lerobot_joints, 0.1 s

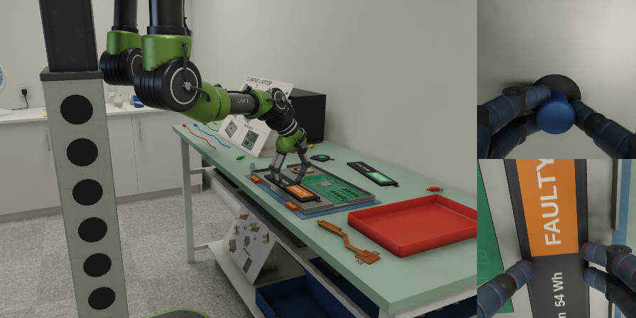R joints -26 -11 93 -23 -48 -143, 420 -87 34, 0 0 -100, -100 0 0, 39, tips 0 -28 145, 12 29 147, -12 29 147. L joints 48 -20 131 -28 -82 -136, 235 467 213, 0 0 -100, -8 100 0, 12, tips 0 16 145, 12 -13 146, -12 -12 145. Torso joints 773. Base. Camera -120 -993 423, 37 88 -30, 92 -39 -1
{"right_j1.pos": -26.5, "right_j2.pos": -11.0, "right_j3.pos": 93.4, "right_j4.pos": -22.8, "right_j5.pos": -47.9, "right_j6.pos": -143.3, "right_grip.pos": 31, "right_thumb_x.pos": 0.0, "right_thumb_y.pos": -27.6, "right_thumb_z.pos": 145.0, "right_index_x.pos": 11.5, "right_index_y.pos": 28.7, "right_index_z.pos": 146.7, "right_middle_x.pos": -11.5, "right_middle_y.pos": 28.6, "right_middle_z.pos": 146.7, "left_j1.pos": 47.6, "left_j2.pos": -20.5, "left_j3.pos": 131.2, "left_j4.pos": -28.4, "left_j5.pos": -82.2, "left_j6.pos": -136.2, "left_grip.pos": 9, "left_thumb_x.pos": 0.0, "left_thumb_y.pos": 16.1, "left_thumb_z.pos": 144.6, "left_index_x.pos": 11.5, "left_index_y.pos": -13.4, "left_index_z.pos": 145.6, "left_middle_x.pos": -11.5, "left_middle_y.pos": -12.1, "left_middle_z.pos": 145.2, "t1.pos": 773.4, "forward.pos": 0.0, "left.pos": 0.0, "turn_left.pos": 0.0}

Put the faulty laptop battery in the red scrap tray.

{"right_j1.pos": -26.4, "right_j2.pos": -11.1, "right_j3.pos": 93.7, "right_j4.pos": -22.8, "right_j5.pos": -47.9, "right_j6.pos": -143.4, "right_grip.pos": 19, "right_thumb_x.pos": 0.0, "right_thumb_y.pos": 0.9, "right_thumb_z.pos": 132.8, "right_index_x.pos": 11.5, "right_index_y.pos": 5.2, "right_index_z.pos": 139.5, "right_middle_x.pos": -11.5, "right_middle_y.pos": 5.2, "right_middle_z.pos": 139.5, "left_j1.pos": 47.6, "left_j2.pos": -20.4, "left_j3.pos": 131.4, "left_j4.pos": -28.4, "left_j5.pos": -82.3, "left_j6.pos": -136.2, "left_grip.pos": 0, "left_thumb_x.pos": 0.0, "left_thumb_y.pos": 4.3, "left_thumb_z.pos": 140.1, "left_index_x.pos": 11.5, "left_index_y.pos": 0.0, "left_index_z.pos": 139.9, "left_middle_x.pos": -11.5, "left_middle_y.pos": -1.7, "left_middle_z.pos": 140.8, "t1.pos": 773.4, "forward.pos": -0.1, "left.pos": 0.0, "turn_left.pos": 0.0}
